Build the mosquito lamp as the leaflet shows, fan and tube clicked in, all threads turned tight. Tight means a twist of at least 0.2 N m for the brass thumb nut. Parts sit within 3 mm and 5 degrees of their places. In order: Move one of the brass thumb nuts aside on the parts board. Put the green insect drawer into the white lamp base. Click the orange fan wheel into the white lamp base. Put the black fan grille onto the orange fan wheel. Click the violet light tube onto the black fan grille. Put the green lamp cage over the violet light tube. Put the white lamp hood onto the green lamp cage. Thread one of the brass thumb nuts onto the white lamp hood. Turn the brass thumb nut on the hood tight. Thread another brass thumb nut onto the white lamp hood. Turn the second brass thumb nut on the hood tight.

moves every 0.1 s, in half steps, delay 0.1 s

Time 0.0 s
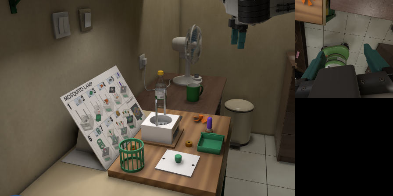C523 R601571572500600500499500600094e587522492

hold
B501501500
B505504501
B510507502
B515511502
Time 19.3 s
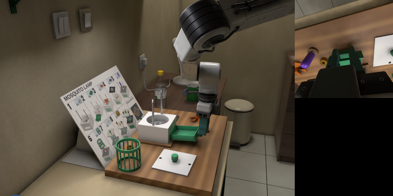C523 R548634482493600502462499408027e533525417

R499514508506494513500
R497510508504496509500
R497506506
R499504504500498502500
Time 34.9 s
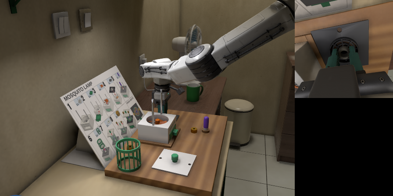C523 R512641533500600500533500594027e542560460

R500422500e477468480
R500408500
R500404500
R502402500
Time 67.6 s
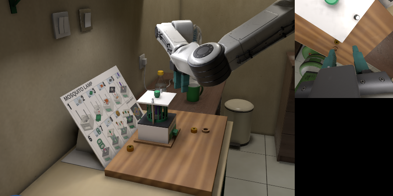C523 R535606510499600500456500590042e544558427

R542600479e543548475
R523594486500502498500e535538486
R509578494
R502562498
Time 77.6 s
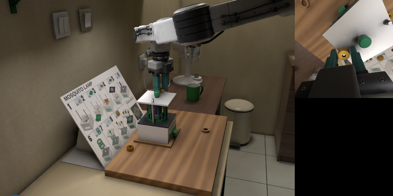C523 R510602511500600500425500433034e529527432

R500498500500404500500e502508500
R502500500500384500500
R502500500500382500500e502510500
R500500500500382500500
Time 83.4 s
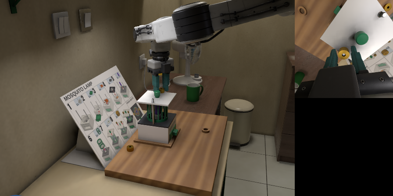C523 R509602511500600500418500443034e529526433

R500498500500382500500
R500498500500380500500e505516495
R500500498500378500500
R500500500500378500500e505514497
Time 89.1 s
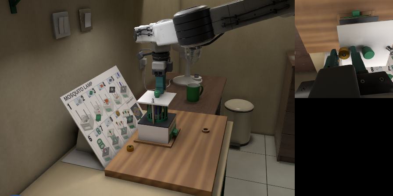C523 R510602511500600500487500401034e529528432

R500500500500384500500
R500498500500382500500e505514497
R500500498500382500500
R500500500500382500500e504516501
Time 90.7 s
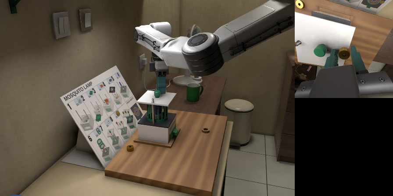C523 R510602511500600500469500595034e537549433

R500500500500382500500
R502500500500392500481
R502500500500432500500e507516505
R500500500500474500500
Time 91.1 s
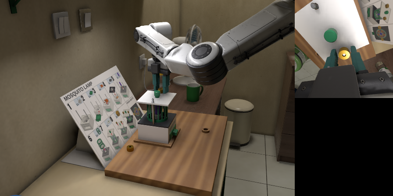C523 R510602511500600500414500551034e539554435

hold
hold
hold
R500500500500508500500
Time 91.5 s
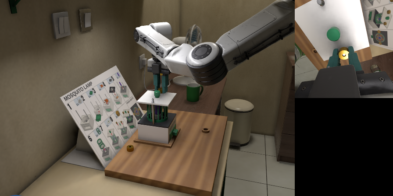C523 R510602511500600500413500549023e539554435

R500500500500546500500
R500500500500588500500
R500500500500608500500e485468491
R500500500500612500500
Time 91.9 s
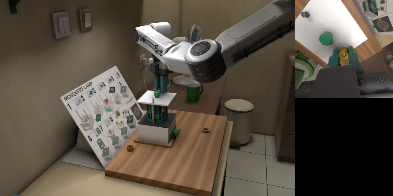C523 R510602511500600500442500581023e538552434

R500500500500612500500
R500500500500612500500e487470494
R500500500500614500500
R500500500500614500500
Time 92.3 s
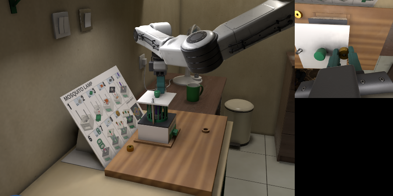C523 R510602511500600500531500595023e535544433

R500500500500612500500e489474496
R500500500500612500500
R500500500500612500500
R500500500500612500500e492476499
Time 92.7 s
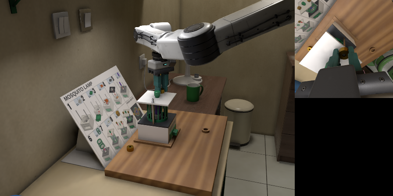C523 R510602511500600500591500541023e532539432

R500500500500612500500
R500500500500612500500
R500500500500612500500e494480499
R500500500500614500500
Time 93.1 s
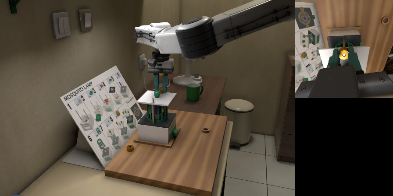C523 R510602511500600500595500470023e531535432

R500500500500614500500e494478501
R500500500500612500500
R500500500500612500500
R500500500500612500500e496484499
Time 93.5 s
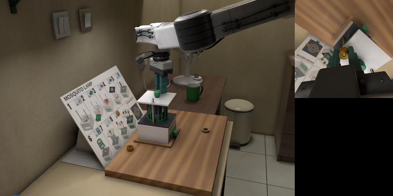C523 R510603511500600500532500405023e530530432

R500500500500612500500
R500500500500606500500
R500500500500568500500e498492500
R500500500500528500500
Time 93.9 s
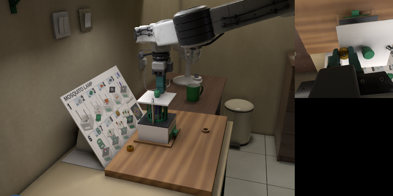C523 R510603511500600500466500406023e529528432

hold
hold
R500500502500502500510
hold
hold
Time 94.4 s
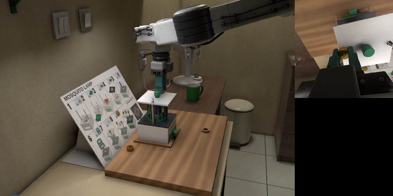C523 R510603511500600500463500407023e529527433

hold
hold
hold
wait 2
R500484498
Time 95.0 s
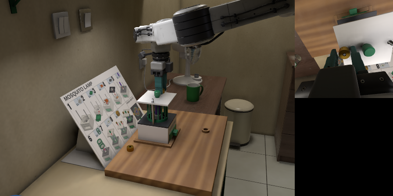C523 R510603511500600500462500407033e529528433

R499470496500496500500
R489454482500476500500
R482450466500452500508e502472466
R478460441500424500500e510480445
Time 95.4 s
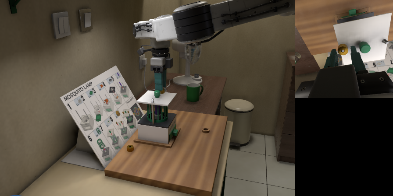C523 R508595509500600500474500403033e529523429

R477478423500402500500e519494430
R479492413500392500500e523502429
R479502411500388500500e526506432
R475520412500388500500e529518438
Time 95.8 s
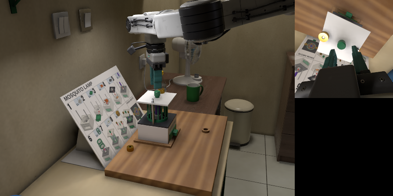C523 R504591495500600500535500406041e532523417

R466540417500388500500e532534449
R450566430500388500500e525546474
R435586446500388500500e514554502
R429598467500398500500e503558529
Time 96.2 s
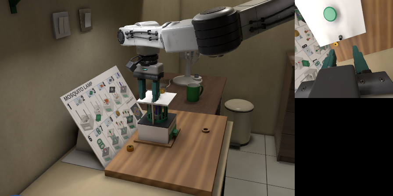C523 R496600477500600500593501463041e538529407

R431600486500410500500e495556550
R443596498500430500500
R459588503498448502500
R475574506500468502500
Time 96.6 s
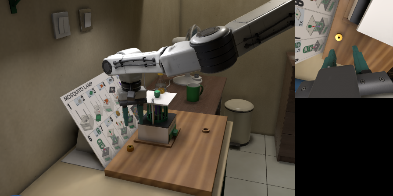C523 R482621472501600500596499529041e538541416

R487558506500484502500
R495538503
R498522502
R498510500
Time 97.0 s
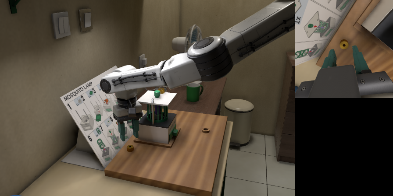C523 R478634473500600500590500544041e539548424

hold
hold
hold
R502520500
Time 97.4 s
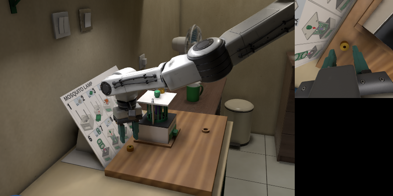C523 R478635473500600500590500544041e539548424

R504542501
R504550501
R502542500
R502524500
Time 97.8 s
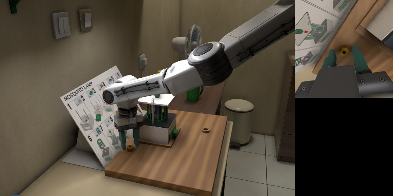C523 R479643473500600500590500544041e540552427

hold
hold
R500500500500500500473
Re496494501
R500498500
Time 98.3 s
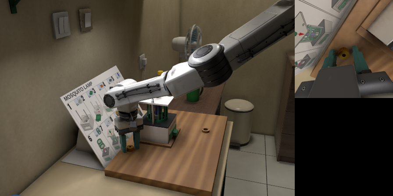C523 R479646473500600500590500544041e540553429

hold
hold
hold
hold
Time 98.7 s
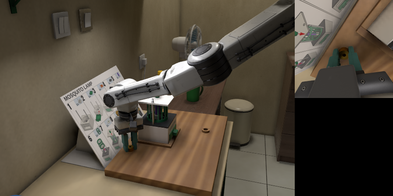C523 R479645473500600500590500544023e540552429

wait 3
R507486497500484500500
R513468494500464500500
R522442492500436500500
R532420492500414500500
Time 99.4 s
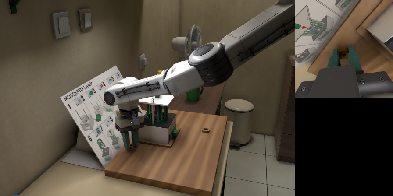C523 R480642472500600500584500555023e540552425

R539408489500402500500
R540406491500398498500
R539406499500396498500
R540406505500396498500e512488466
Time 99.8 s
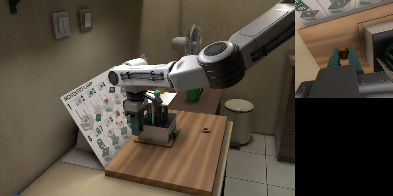C523 R488624470499600500530500595023e544549412

R539404511500394498500e506488477
R535402520500392500500e500488490
R531408530500390500500e495494505
R526420535500388498500e488498520
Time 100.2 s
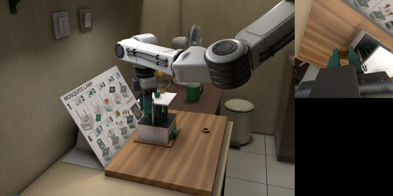C523 R496604473499600500454500589023e546546406

R520440538500388498500e486506530
R513462541500392500500e490514535
R509482538500402500500e490510531
R507494532500420500500e491506525
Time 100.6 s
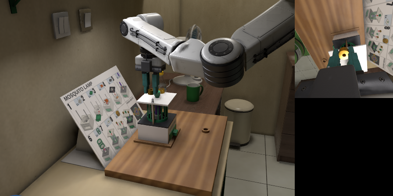C523 R500590482500600500402500518023e543548413

R502498523500440500500e495508519
R501498514500462500500
R501498508500478500500
hold
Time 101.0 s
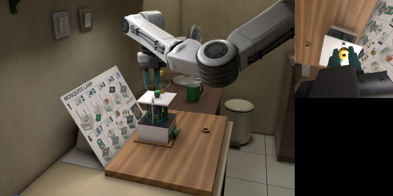C523 R501590486500600500402500479023e542549417

hold
hold
R502518500
R502536498
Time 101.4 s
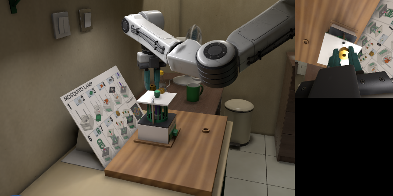C523 R501590486500600500403500477023e542549417

R500540498
R498532498
R500526500
R500518500
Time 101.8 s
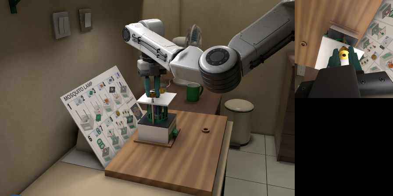C523 R501597486500600500403500477023e544553417

R502516500
R502516500e505502497
R500510500
R500504500
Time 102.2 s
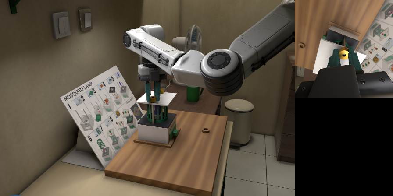C523 R501601486500600500403500477023e545555417

hold
hold
R500504500500548500500
R500504500500596500500e488474488
R500504500500616500500
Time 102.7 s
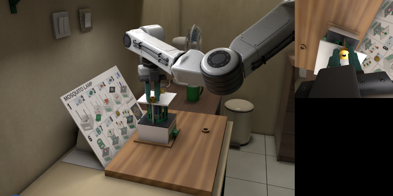C523 R501601486500600500400500490023e545554417

R500504500500618500500e488470488
R500504500500618500500
R500504500500618500500e490470488
R502504500500618500500
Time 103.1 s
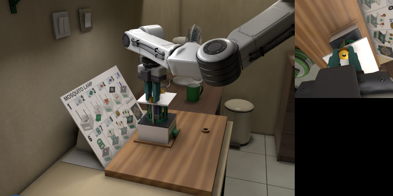C523 R501601486500600500427500569023e542547414

R502504500500620500500e489470492
R502504500500620500500
R502504500500618500500
R502504498500618500500e491472496
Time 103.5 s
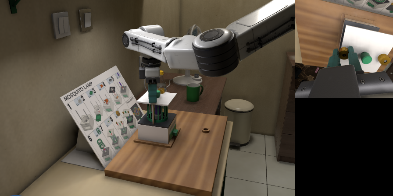C523 R501602486500600500506500600023e539541413

R502504498500620500500
R502504498500620500500
R500504498500618500500e494482499
R500504498500618500500
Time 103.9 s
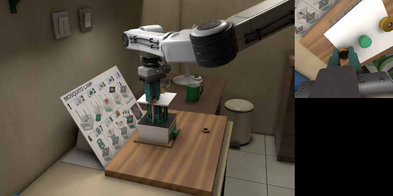C523 R501602486500600500586500551023e537534412

R500504498500618500500e491476503
R500504498498618500500
R500504498498620500500
R500504498500620500500e496486499
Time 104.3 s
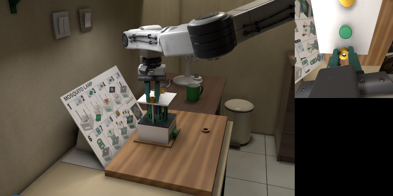C523 R501602486500600500595500468023e536530412

R500504498500618500500
R500504498500618500500e493482505
R498504498500618500500
R498504498500618500500
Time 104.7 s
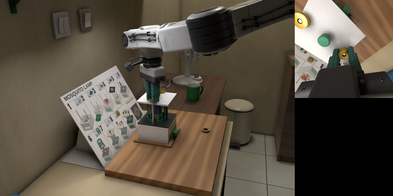C523 R501602486500600500546500411023e535527412

R498504498500618502500e495486503
R498504500500620502500
R498504500500612500511
R498504500500570500500
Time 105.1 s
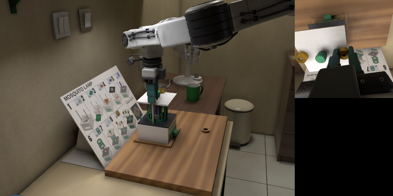C523 R501602486500600500462500408023e534524413

R500504500500526502500
hold
R500504500
hold
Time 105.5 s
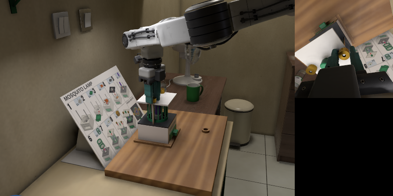C523 R501602486500600500435500424034e534524413

hold
hold
R500498500500452500500e500498500
R500498500500404500500
R500500500500384500500e502510498
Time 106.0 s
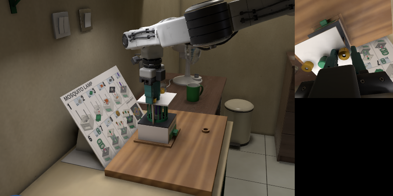C523 R501602486499600500455500411034e534524413

R500500500500382500500
R500498500500382500500e505514497
R500498500500382500500
R500500500500382500500e504512499
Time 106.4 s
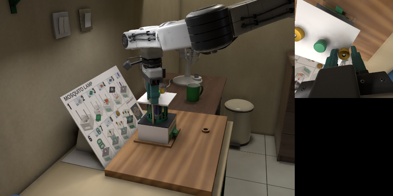C523 R501602486500600500549500413034e535528413

R502500498500382500500
R500498500500382500500e504514499
R500500502500382500500
R500500500500382500500
